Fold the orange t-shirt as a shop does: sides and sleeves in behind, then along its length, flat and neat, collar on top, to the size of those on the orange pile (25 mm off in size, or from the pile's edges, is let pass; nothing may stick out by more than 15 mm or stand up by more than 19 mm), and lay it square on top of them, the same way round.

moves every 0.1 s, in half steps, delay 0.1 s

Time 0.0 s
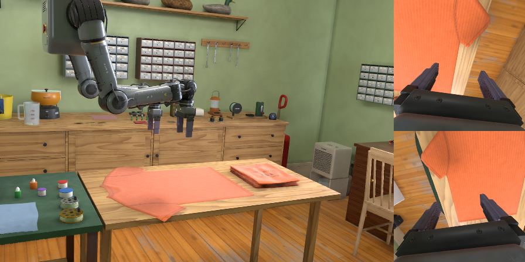C511 R494595693500600500458500591094e422554639 L449615790500600500458500591094e370555745

hold
B500500503
B501500511
B503500522
B504500532
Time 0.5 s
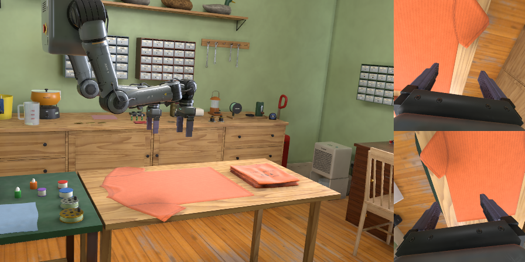C511 R494596696500600500456500590094e423554640 L447615792500600500456500590094e370555745

B505500542
B506500551
B507501559
B508501565
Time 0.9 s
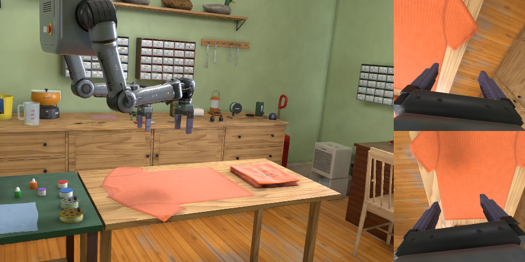C511 R492595714500600500444500583094e429554648 L432615803500600500444500583094e363555746

B508500571
B508500574
B509501576
B509501577
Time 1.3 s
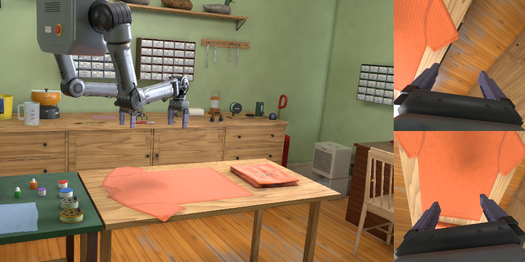C511 R483596743500600500427500568094e436554664 L405615816500600500427500568094e350555746

B509501576
B509500574
B508500570
B507501565
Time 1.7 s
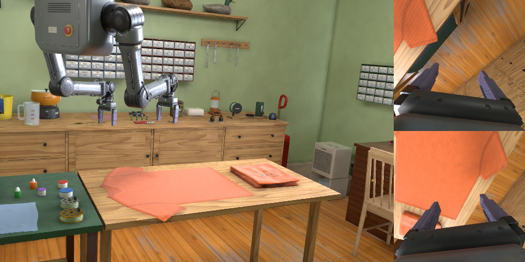C511 R467595771500600500413500549094e440554683 L374615823500600500413500549094e337555742

B507501558
B506500550
B505500541
B504500532
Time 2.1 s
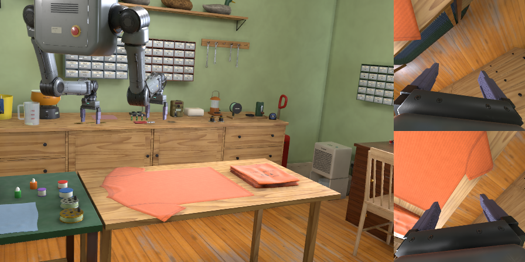C511 R451595788500600500406500534094e440554698 L351615824500600500406500534094e328555737

B502500522
B501500511
hold
hold
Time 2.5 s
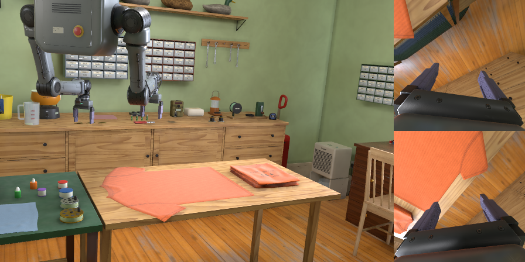C511 R445596793500600500404500528094e439554703 L343615823500600500404500528094e324555735

hold
hold
hold
E491500
E468498
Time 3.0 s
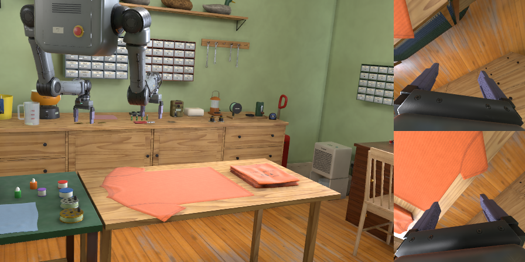C511 R445595793500600500404500528094e439554703 L343615823500600500404500529094e324555735

E436497
E403495
E377494
E363494
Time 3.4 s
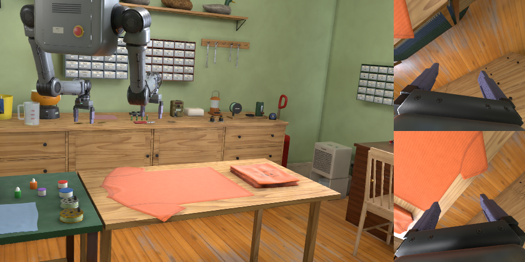C511 R445595793500600500404500528094e439554703 L343615823500600500404500529094e324555735

E363494
E376494
E401495
E436497
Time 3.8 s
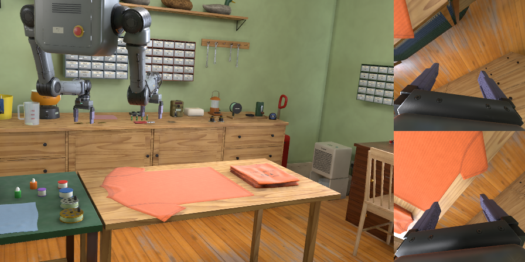C511 R445595793500600500404500528094e439554703 L343615823500600500404500528094e324555735

hold
hold
hold
hold
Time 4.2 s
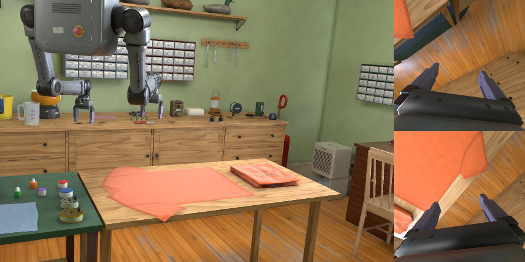C511 R445595793500600500404500528094e439554703 L343615823500600500404500528094e324555735

hold
hold
R515498505501504498500 L514494493501506498500
R531494510503508497495 L529486489502514496495
R543490513503512497500 L542482486502518496500
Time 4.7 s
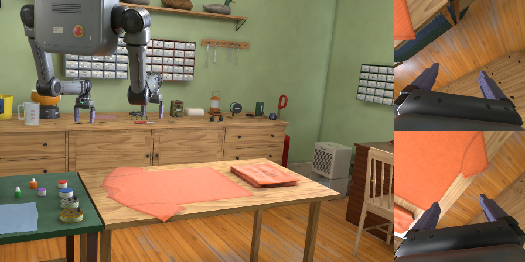C511 R448595793501600501405501530094e439554704 L345614822501600500405501532094e325555734

R545490516503514497492 L544480485503520497492
R549490518506514496500 L548480482504522495500
R553492518507516494497 L551478479502524495497
R558490518505518494500 L555476477502526495500
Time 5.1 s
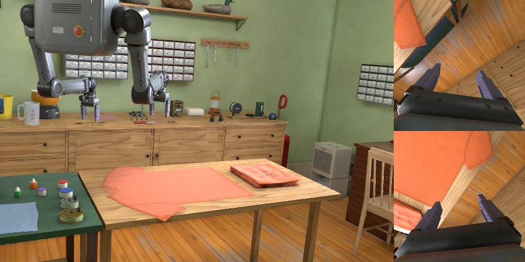C511 R458593797504600504409502540083e443553706 L355610819504600503412502547083e327556731

R563486522505518494496 L560472479505528494496
R565486521507518494500 L561472477505530494500
R567486522507518494496 L564472474502530495496
R567488522507520494500 L564472475502530495500
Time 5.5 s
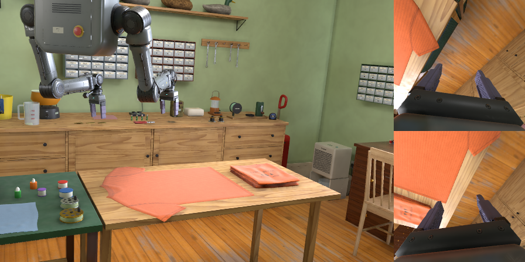C511 R472590801509599508415503553075e449551709 L369604814509599505424504565075e331556727

R571486524507520494496 L566470475505532494496
R571486522507520494500 L568470472503532493500
R565486521507520494500 L564472474503530493500
R540492514 L539482487502518495500
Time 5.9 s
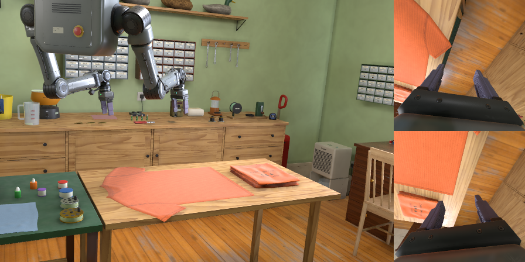C511 R488587807514598511425504566071e456547714 L384597808515599504443505582071e337556724

R512498503501504498500 L511494496501506498500
L498500499e489502504
R500500500 Le486502507
R515496505501502498496 L513494495501506498496
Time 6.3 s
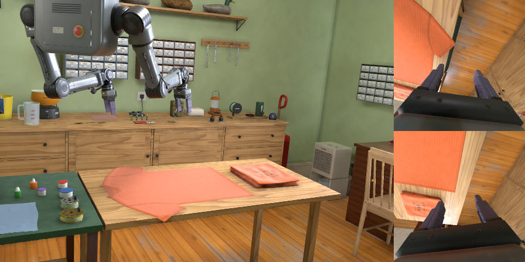C511 R491587808516598511427504569071e458546715 L387596806517598504447505585071e338555724

R542492515504512495500 L541482483503518497500
R550490516506514496500 L550478481503522497500
R529492509503508499500 L528488491e506498507
L503498497e496500509
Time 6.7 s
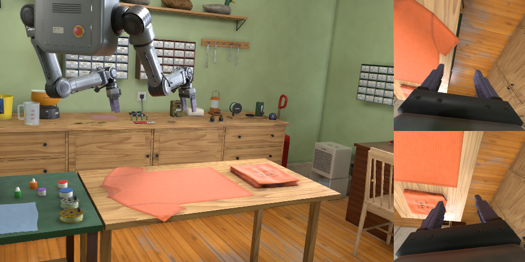C511 R499585810519597512432503574069e461544718 L395592804519598504457504590067e339555724

Le494500508
R502500501501500498496 L503500499501502498496
R524496509503506497500 L523490493502512496500e506498505
R550490516504514495500 L547478480502522495500
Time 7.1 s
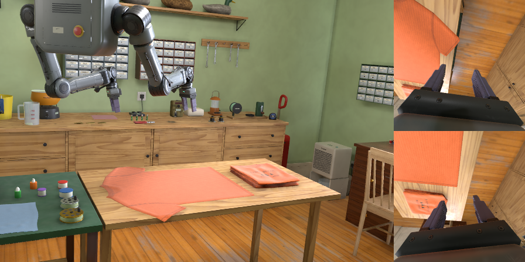C511 R499585811519597513433504574063e461543718 L395592803520598504459505591063e338555725

R544490514503512497500 L542480484502518496500
R517496506 Le503496512
R498502499 L498500499
Le495498515
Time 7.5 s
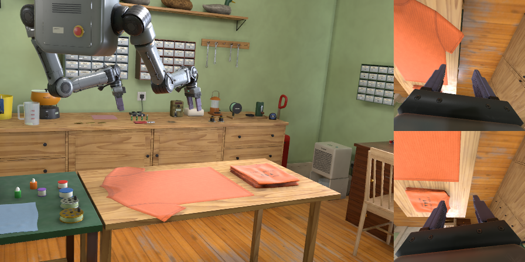C511 R506584813521597513438503579063e464541721 L401589801522597503469504595063e341554727

Le495498520
R504500502501502498497 L502500501502502501497e497496521
R523496508503508497500 L522490490503512499500e508494510
R546490515504514495500 L546480481502522495500e521494503
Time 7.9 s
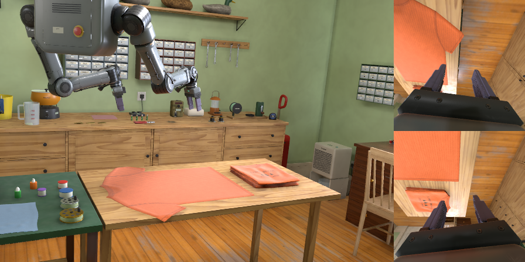C511 R507584813523596514440503580063e464541721 L402589800522597503471503595063e340554730

R541490512503510497500 L537484486502516496500e516494507
L513494495e504494515
Le500494520
Le501494522
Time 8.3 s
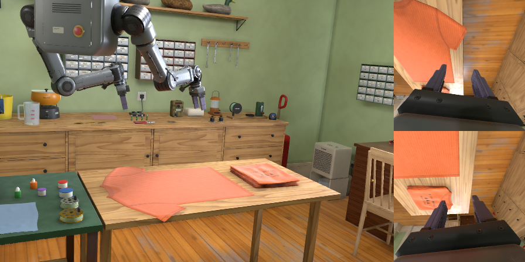C511 R513582815525596514444502583060e467537723 L408586798524597502479503598060e343552732

Le500494524
R506498501500502500497 L505498498500504500497e503492523
R527494508503508497500 L525488489501512498500e512492512
R543490513504512495500 L540482485502518496500e521492503
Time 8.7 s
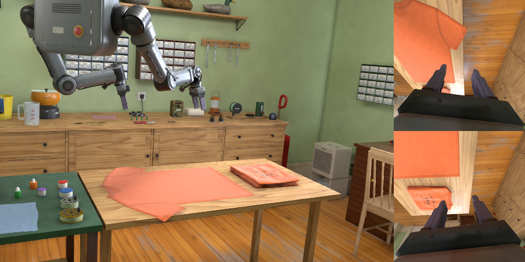C511 R514582815525596514445502584060e467537723 L409585797525597502482503598060e343551737

R529494509 L529488489502512496500e514492508
R509498504500504500500 L508496497501504498500e505492518
Le498492523
R500500500500500500497 L500500500500500500497e497490525
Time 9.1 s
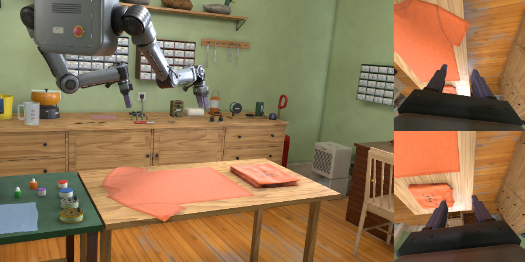C511 R519581817527595514450502587057e469534726 L414583796527596501489502599057e346549739

R513498501503502499500 L513494495501506498500
R532494508503508497500 L530486487501514498500
R533492509502510496500 L531486486501514498500
L515492496
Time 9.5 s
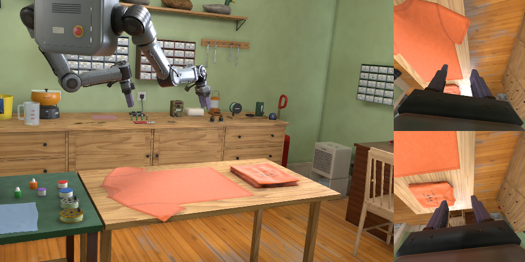C511 R524580818529595514453501588054e470533727 L418581794528596500496501600054e348547742

R499502502 L500500500500502500500e501494512
R505500502503502499497 L503498497501504498497e504494511
R523494508503506497500 L519490493503510499500e512496497
R525494507503506499500 L525488489501510498500e517496492
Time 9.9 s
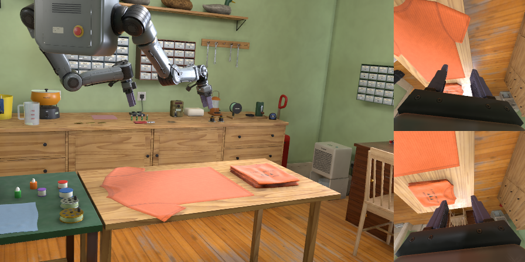C511 R526580819530594515456500590054e471531729 L420580793529596500500501600054e349546743

R514496504 L516494494501506498500e510498498
R502500501500502500500
hold
hold
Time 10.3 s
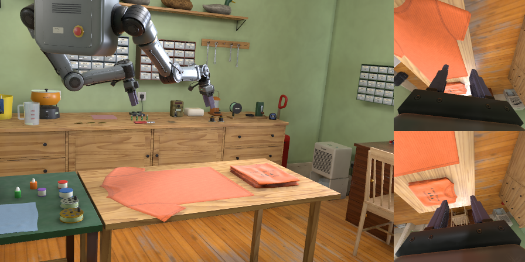C511 R528579820531594514458500591051e472529730 L423579792529596499504500600051e351546743

hold
hold
R500502500
R500508500e501508498 L500506500e501506498
R500516500e501516498 L500516500e501516498
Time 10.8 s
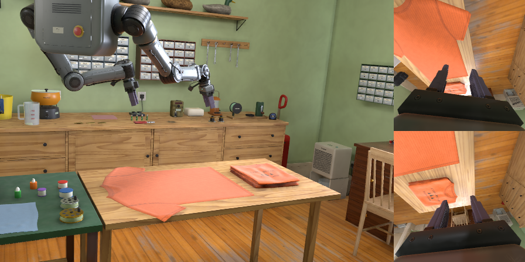C511 R529579820531594514458500591051e472529730 L423579792529596499504500600051e351546743

R501524498e500524500 L500524500e500524500
R500528500e500532500 L500530500e499532502
R499536502e500538500 L500536500e499538502
R500544500e500542500 L498544499e501542498
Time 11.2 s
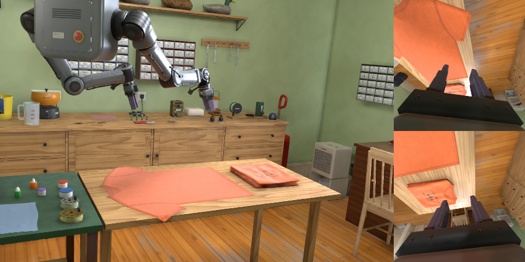C511 R529585820531594514458500591051e472534730 L423586792529596499504500600051e351551742

R500500500e500504500 L500500500e498504505
Re500482500 Le499480502
hold
hold
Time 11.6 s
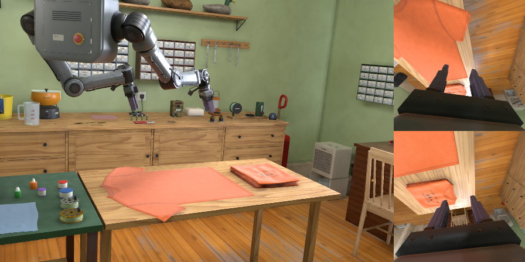C511 R529586820531594515458500591051e473536730 L423586793530596499504500600051e351553743

hold
hold
hold
L502498501502502501500
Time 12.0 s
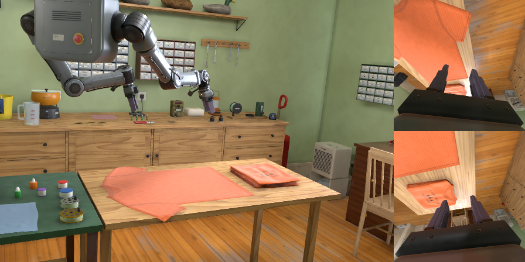C511 R529587820531594514458500591051e472536730 L423587792529596499504500600051e351553742

L507492503505504502500
L511486505508506506500
L514482508510510507500e503494512
L519480511514512508500e505494509
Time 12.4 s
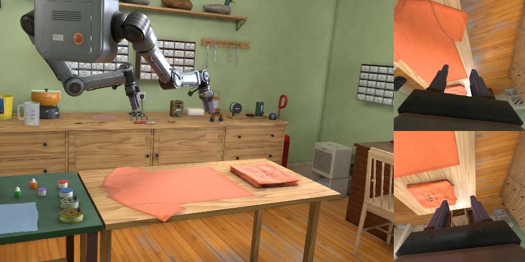C511 R529587820531594514458500591051e472536730 L424584793526596502508495600051e351552744

L526474510518514508500e507490514
L528468511522516510500e506486520
L533464511525518513500e504484524
L535462510529520513500e505482527
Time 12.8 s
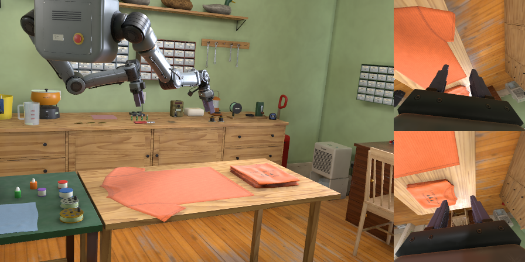C511 R529587820531594514458500591051e473536730 L430578795520597514520482596051e353550748

L541460508533524515500e506480529
L544460505535524516500e506478529
L546460501539526516500e507476532
L547462497542528515500e506472536
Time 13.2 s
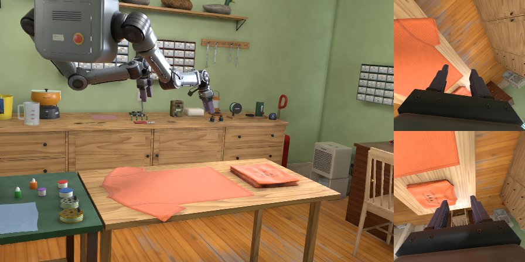C511 R529587820531594514458500591051e472536730 L439569797512593536540462584051e354545754

L545468492543530515500e504470535
L545474488545532516500e503468537
L542482484545532516500e503464537
L536492484544534518500e503462537
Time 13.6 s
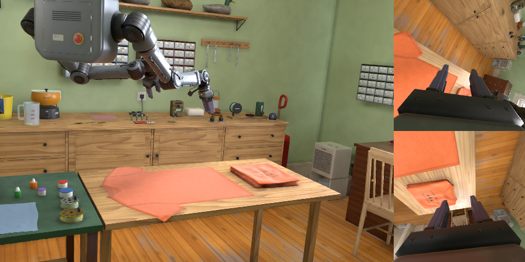C511 R529587820531594514458500591051e473536730 L450563795512577563563445555051e355538763

L529504485543536517500e500460538
L523516488540534514500e499458537
L519522493534534511500e499456537
L516528499524534505500e498454534
